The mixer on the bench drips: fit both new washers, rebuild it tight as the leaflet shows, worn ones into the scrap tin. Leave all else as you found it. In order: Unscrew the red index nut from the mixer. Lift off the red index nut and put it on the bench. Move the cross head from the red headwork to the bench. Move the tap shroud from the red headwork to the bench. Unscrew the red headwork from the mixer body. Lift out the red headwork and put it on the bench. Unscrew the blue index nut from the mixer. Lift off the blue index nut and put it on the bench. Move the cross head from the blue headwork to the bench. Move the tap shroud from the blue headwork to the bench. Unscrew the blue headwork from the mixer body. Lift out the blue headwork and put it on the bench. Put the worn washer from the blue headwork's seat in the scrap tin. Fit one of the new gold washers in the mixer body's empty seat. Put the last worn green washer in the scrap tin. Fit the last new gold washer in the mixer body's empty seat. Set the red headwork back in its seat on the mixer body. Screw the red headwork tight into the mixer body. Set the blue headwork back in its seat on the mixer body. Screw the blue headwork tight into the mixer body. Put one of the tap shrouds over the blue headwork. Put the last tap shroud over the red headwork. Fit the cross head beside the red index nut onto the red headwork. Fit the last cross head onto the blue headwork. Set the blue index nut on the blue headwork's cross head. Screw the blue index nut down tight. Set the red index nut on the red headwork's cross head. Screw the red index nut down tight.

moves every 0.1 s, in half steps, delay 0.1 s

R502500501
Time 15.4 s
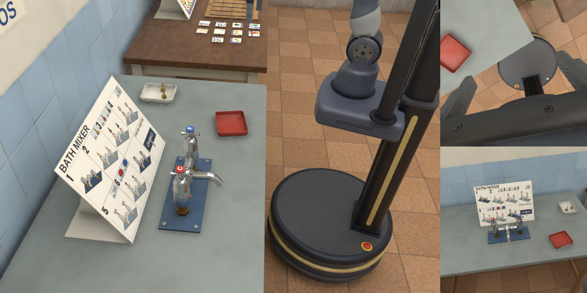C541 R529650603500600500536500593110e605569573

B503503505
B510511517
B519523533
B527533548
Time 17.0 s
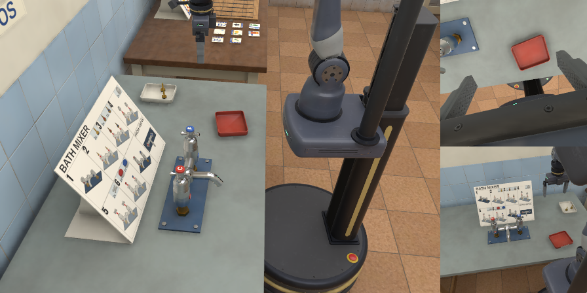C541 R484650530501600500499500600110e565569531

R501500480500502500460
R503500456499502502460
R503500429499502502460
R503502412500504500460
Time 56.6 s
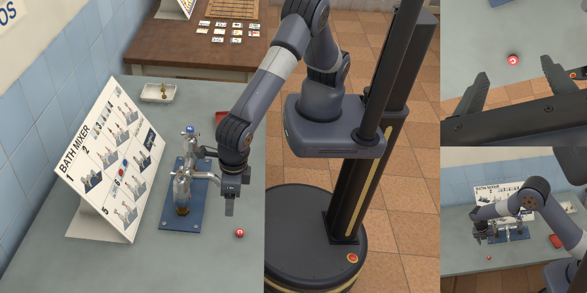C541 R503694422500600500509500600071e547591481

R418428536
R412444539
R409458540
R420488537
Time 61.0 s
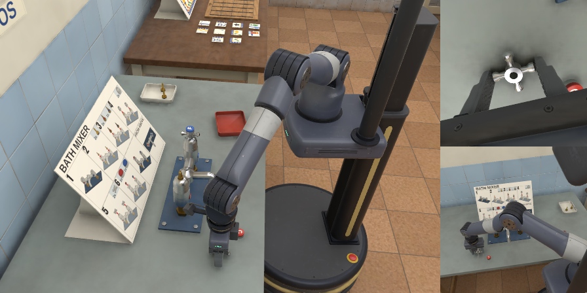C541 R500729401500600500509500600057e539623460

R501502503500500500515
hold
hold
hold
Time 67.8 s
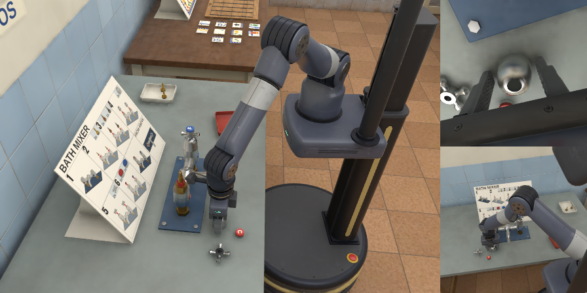C541 R500728426500600500509500600058e537607472

R502486501
R502464501
R501438503500512500489
R501418503500534500500
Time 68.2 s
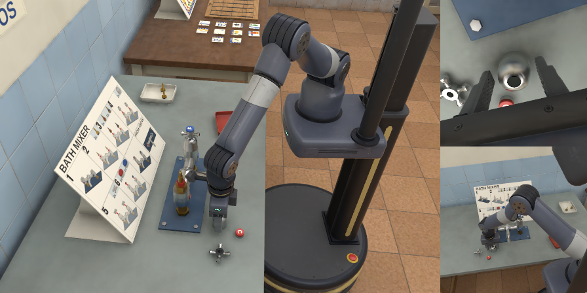C541 R500723426500600500510500599058e539603474

R498402504500562500500
R493394505500590500500
R485390508500606500500
R477390510500610500500
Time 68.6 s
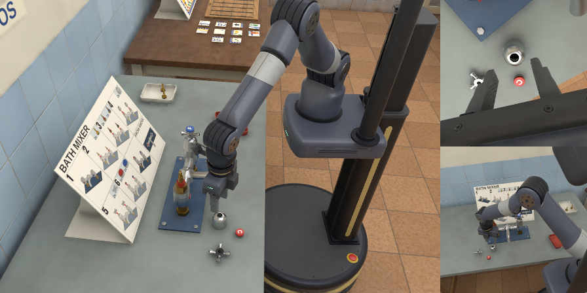C541 R499702427500600500559500580047e544593482

R463394515500610500500
R447406520500610500500
R428430525500610500500
R414462530500606500500
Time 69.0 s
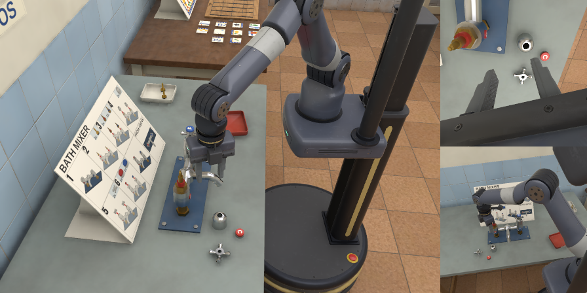C541 R491682429499600500598501521047e544589487

R420504528501594498500
R441540521500580500500
R467562512500556500500
R488570505499526502500
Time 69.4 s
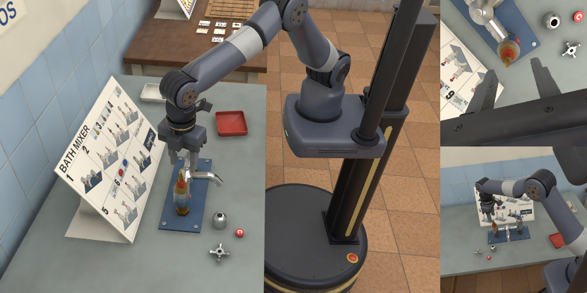C541 R475681435500600500588500452047e536595487

R499566502
R504556502
R504544502500500500500
R501534503
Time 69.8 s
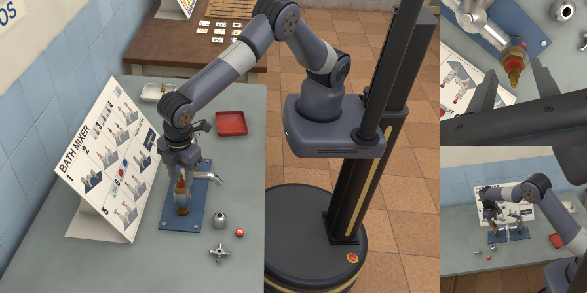C541 R473697435500600500582500442047e531601484

R501518503
hold
R502500501499500502460
R502498501499500502460
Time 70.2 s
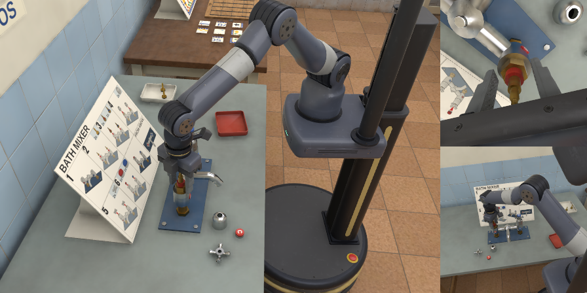C541 R473701435500600500581500442047e531602484

R502498501500500500460
R501498503500500500464
R501498503
hold
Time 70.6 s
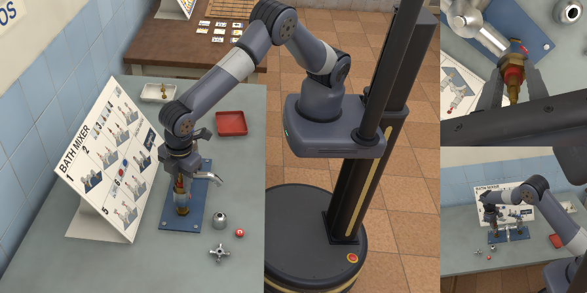C541 R473701435500600500581500442029e531602484

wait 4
R501498503500470500500
R501498503500438500500
R501498503500414500500
R501498503500400500500
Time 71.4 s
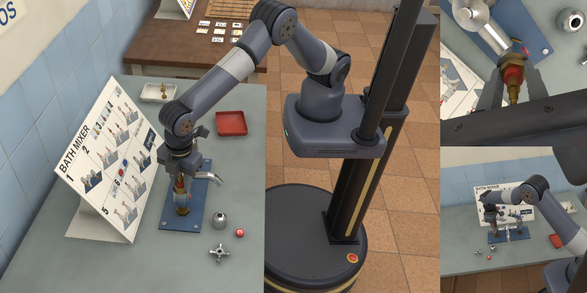C541 R473701435500600500595500468029e531602484

R501498503500392500500
R501498503500390500500
R501498503500390500500
R501498503502392501500
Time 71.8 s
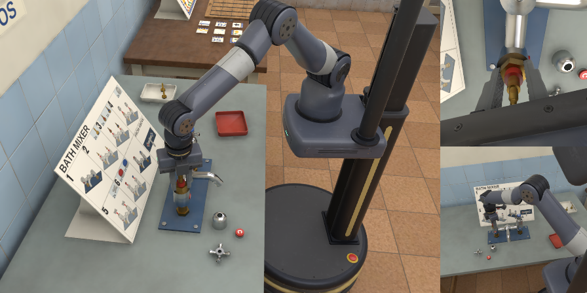C541 R473701435500600500593500537029e531602484

R501498503502392501500
R501498503500390500500
R501498503502390501500
R501498503502388501500
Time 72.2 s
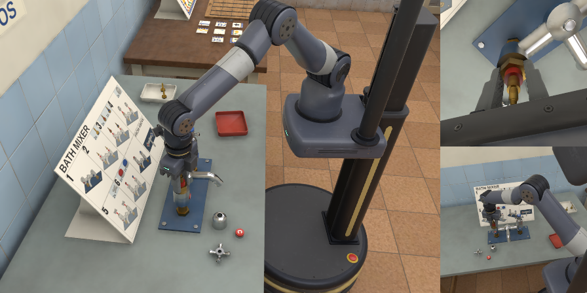C541 R473701435500600500528500596029e530602484

R501498503500392500500
R501498503499392502500
R501498503501390503500
R501498503501390503500
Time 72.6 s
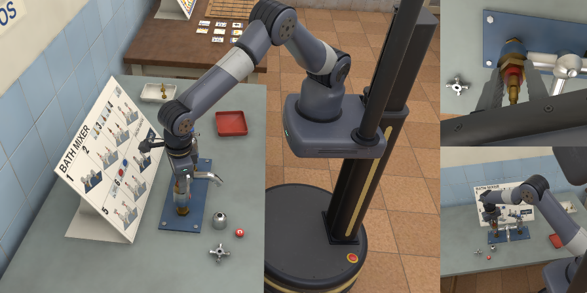C541 R473701435501600500458500591029e530602484

R501498503499392502500
R501498503499390502500
R501498503499390502500
R501498503499396502500
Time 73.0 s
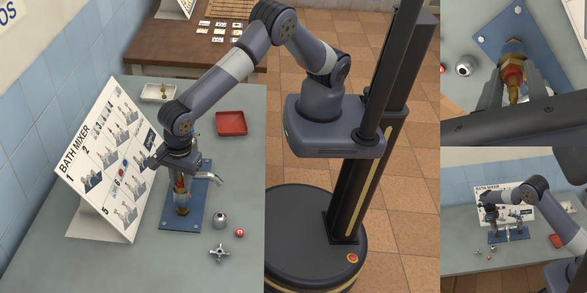C541 R473701435501600500402501521029e530602484

R501498503499410502500
R501498503499426502500
R501498503499456502500
hold
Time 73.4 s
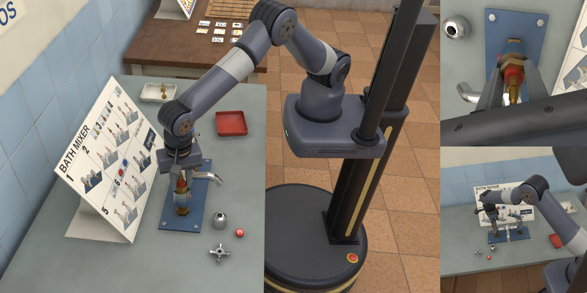C541 R473700435501600500408501461029e530602484

hold
hold
R501498503499500502516
hold
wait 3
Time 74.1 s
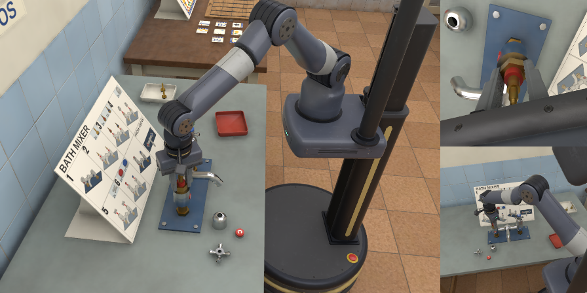C541 R473700435501600500409501458029e530602484

hold
hold
hold
R502498501500520500500
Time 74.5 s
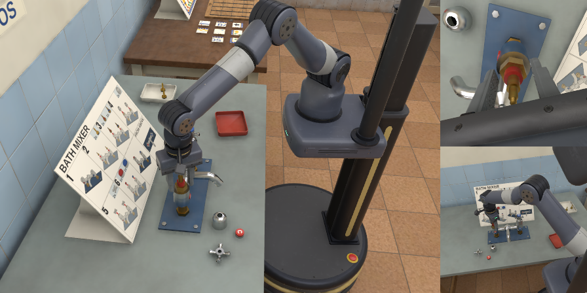C541 R473700435500600500409500458045e531602484

R502498501500552500500
R502498501500580500500
R501498503500598500500
R501498503498608499500
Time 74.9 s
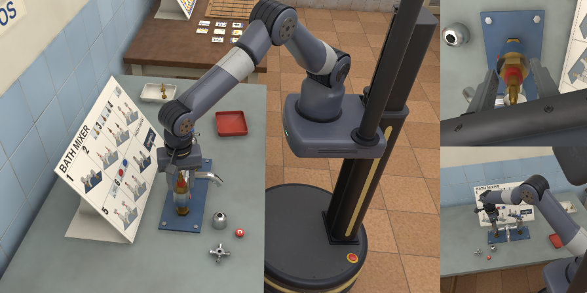C541 R473700435500600500400500500045e531602484

R501498503498614499500
R502498501500614500500
R502498501500614500500
R502498501500610500500
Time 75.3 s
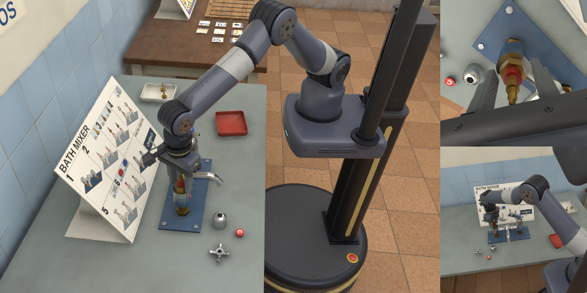C541 R473700435500600500426500568045e530602484

R501498503500610500500
R503498504500612500500
R504498502499614502500
R502498501499612502500
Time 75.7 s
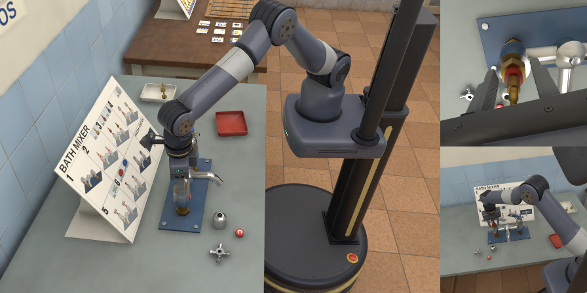C541 R473700435500600500501500600045e530602484

R502498501500612500500
R501498503498614499500
R501498503498614499500
R501498503500612500500
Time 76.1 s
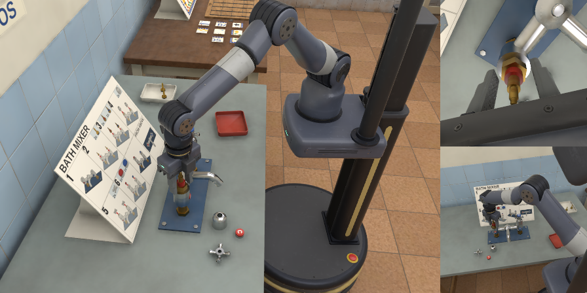C541 R473700435500600500582500558045e531602484

R502500501500612500500
R502498501499610502500
R501498503500602500500
R502498501500586500500
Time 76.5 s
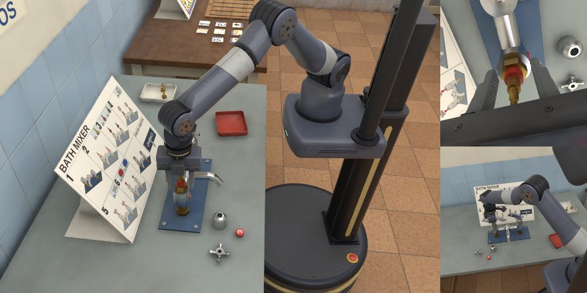C541 R473700435500600500598500479045e531602484

R502498501500562500500
R504498502500538500460
R501498503500518500460
R501498503499504502460
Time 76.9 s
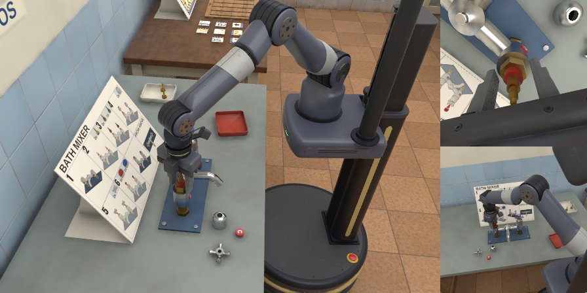C541 R473701435500600500582500442036e530602484

hold
hold
R501498503500500500500
R501498503500482500500
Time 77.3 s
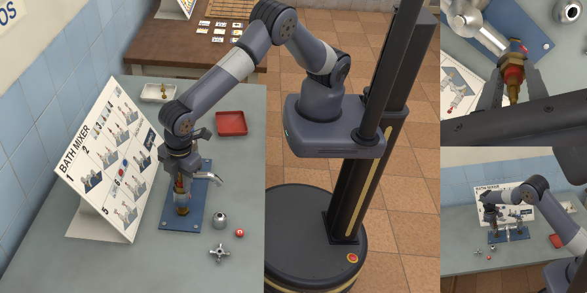C541 R473701435500600500581500442029e531602484

R501498503500452500500
R501498503500422500500
R501498503500400500500
R501498503500388500500
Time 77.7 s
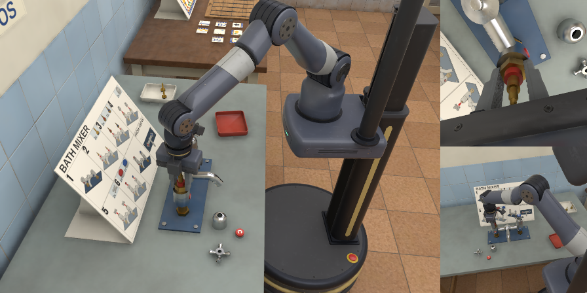C541 R473701435500600500598500481029e531602484

R501498503500384500500
R501498503500382500500
R501498503500382500500
R501498503500382500500
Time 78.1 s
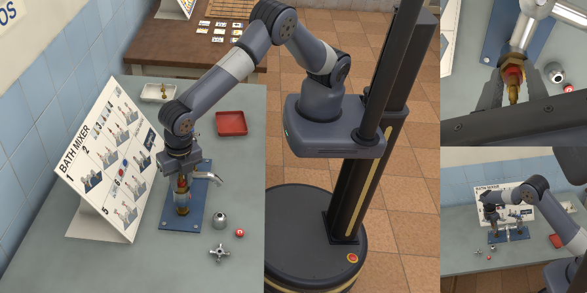C541 R474700435500600500571500570029e531602484

R501498503500382500500
R501498503499382502500
R501498503499382502500
R501498503499384502500
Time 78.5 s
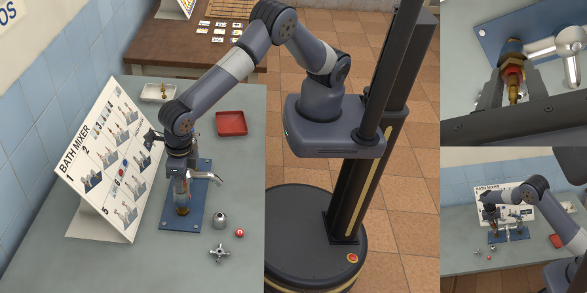C541 R474700435501600500492500600029e531602484

R501498503499380502500
R501498503499382502500
R501498503499384502500
R501498503499382502500
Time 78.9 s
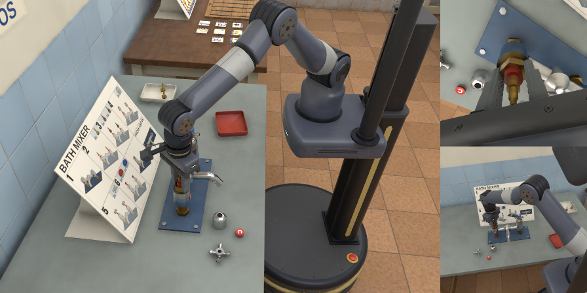C541 R474700435501600500425500566029e531602484

R501498503499382502500
R501498503499382502500
R502498501499380502500
R502498501499384502500
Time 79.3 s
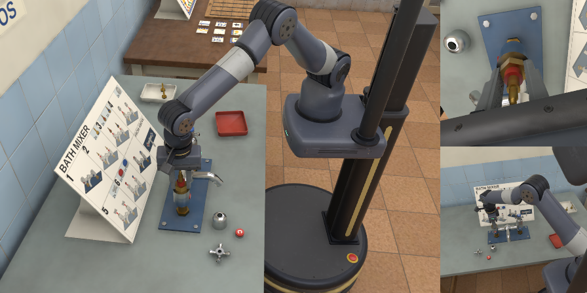C541 R473700435501600500404501473029e531602484

R502498501500382500500
R501498503500382500500
R501498503499382502500
R501498503500384500500
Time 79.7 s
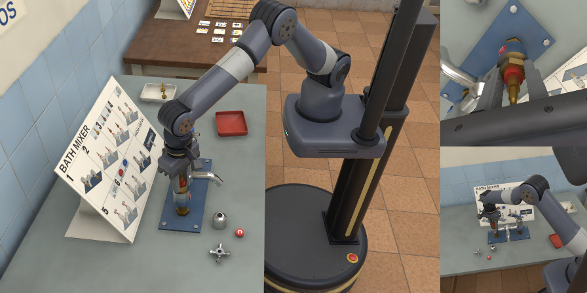C541 R473700435500600500459500409029e531602484

R501498503500384500500
R501498503500392500500
R501498503500408500500
R501498503500436500500
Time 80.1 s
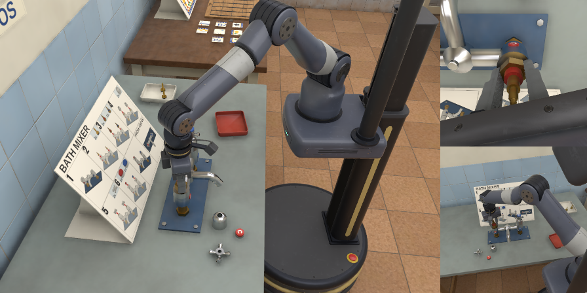C541 R473700435500600500536500407029e531602484

R501498503500470500500
hold
hold
R501498503500500500516
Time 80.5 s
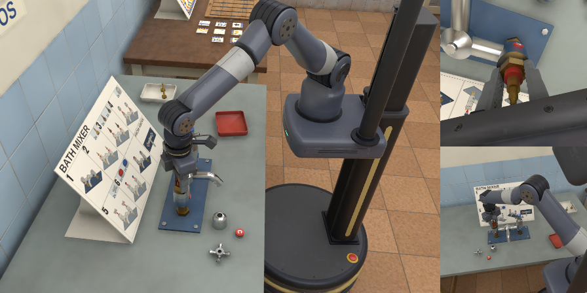C541 R473700435500600500548500412029e531602484

hold
hold
hold
R504498502500506500500
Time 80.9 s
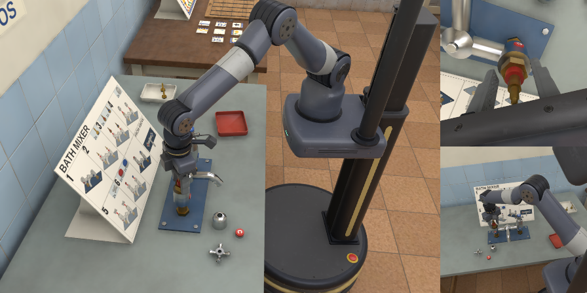C541 R473700435500600500548500412045e530602484

R504498502499536502500
R502498501499570502500
R502498501500594500500
R501498503498610499500
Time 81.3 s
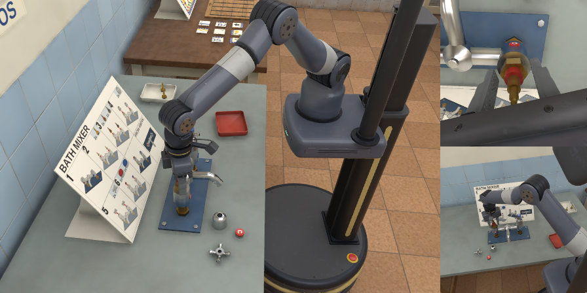C541 R473700435500600500515500401045e531601484

R501498503498616499500
R501498503500618500500
R502498501500618500500
R502498501500616500500
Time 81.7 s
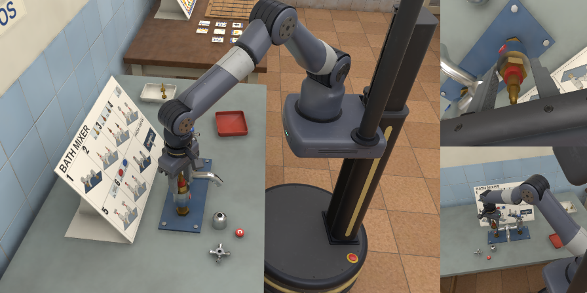C541 R473700435500600500426500432045e531601484

R502498501500616500500
R502498501500616500500
R504498502500616500500
R503498504498616499500
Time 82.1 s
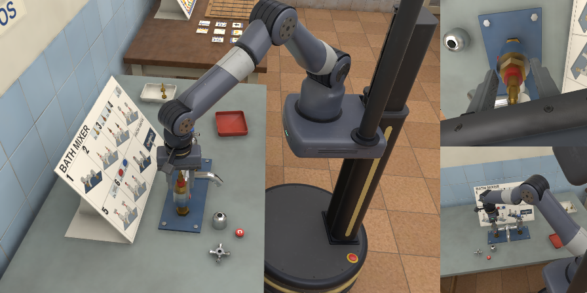C541 R473700435500600500401500512045e531602484

R501498503498618499500
R501498503500618500500
R502498501500616500500
R502498501500618500500
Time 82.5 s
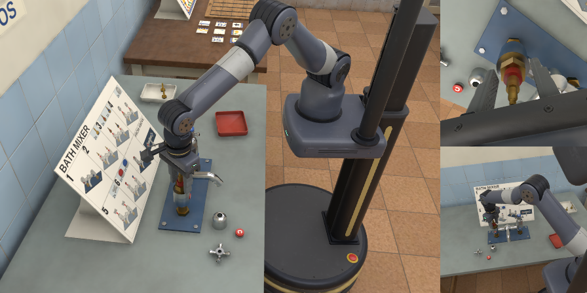C541 R473700435500600500437500578045e531602484

R501498503500618500500
R501498503500618500500
R502498501499618502500
R502498501499616502500
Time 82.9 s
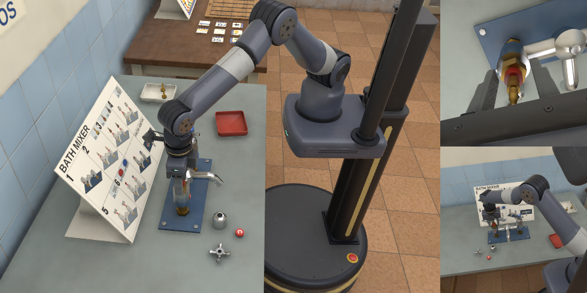C541 R473700435500600500530500595045e531602484

R504498502498616499500
R501498503498616499500
R501498503500610500500
R502498501500600500500
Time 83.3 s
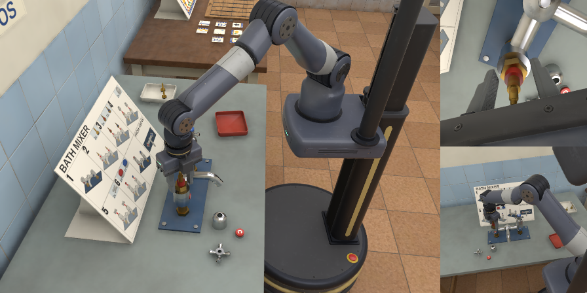C541 R473700435500600500587500549045e531601484

R502498501500578500500
R501498503500556500460
R501498503499530502460
R502498501499508502460
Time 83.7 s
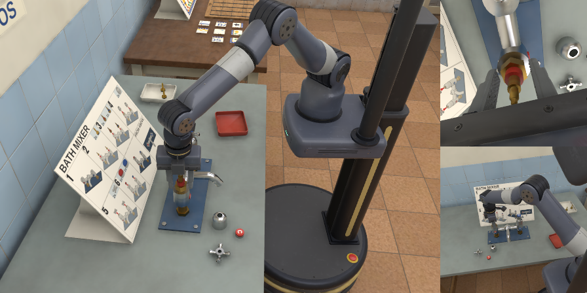C541 R473700435500600500600500499037e531602484

R504498502500500500467
hold
hold
R501498503500494500500
R501498503500468500500
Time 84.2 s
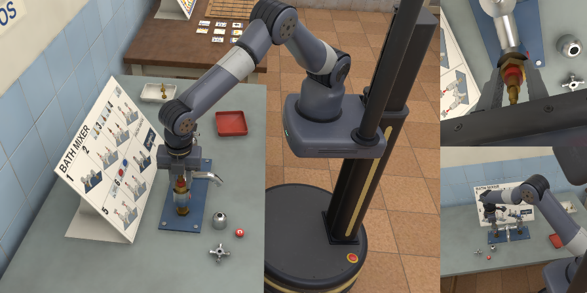C541 R473700435500600500600500498029e531601484

R501498503500438500500
R502498501500412500500
R502498501500398500500
R502498501500390500500
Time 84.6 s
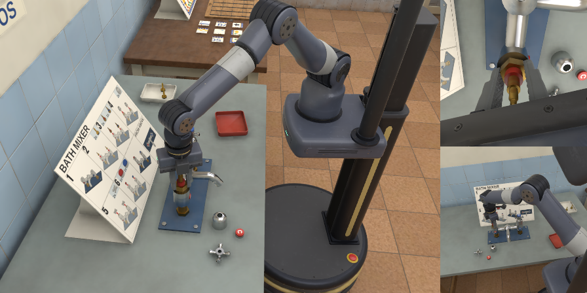C541 R473700435500600500592500538029e531601484

R502498501500386500500
R501498503500386500500
R501498503500384500500
R501498503502384501500
